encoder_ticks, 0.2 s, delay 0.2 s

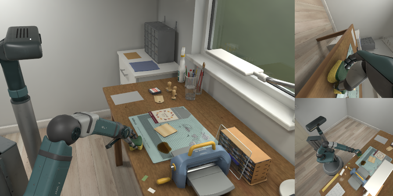R joints -94 33 97 1 -43, 23 667 27, 39 35 -85, -61 79 5, 56, tips 15 11 124, 21 83 125, 4 81 125. Torso joints 415. Camera 559 -225 851, -40 78 -47, 89 45 -1
976,2422,3147,2059,1554,56,15,11,124,21,83,125,4,81,125,415

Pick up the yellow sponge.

994,2404,3122,2110,1552,43,15,16,124,21,78,125,4,79,125,414
